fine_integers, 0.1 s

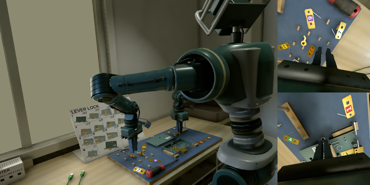R 402 -100 79, 0 0 -100, -98 19 0, 5. L 397 257 93, 0 -1 -100, -26 97 -1, 15. Base. Camera -350 806 550, 76 -62 -19, -64 -77 -7
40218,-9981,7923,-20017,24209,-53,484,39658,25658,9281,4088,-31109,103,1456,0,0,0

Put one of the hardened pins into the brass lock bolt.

36576,-5673,7830,-23966,20361,85,0,39644,25679,9292,4088,-31111,109,1456,-21,16,0
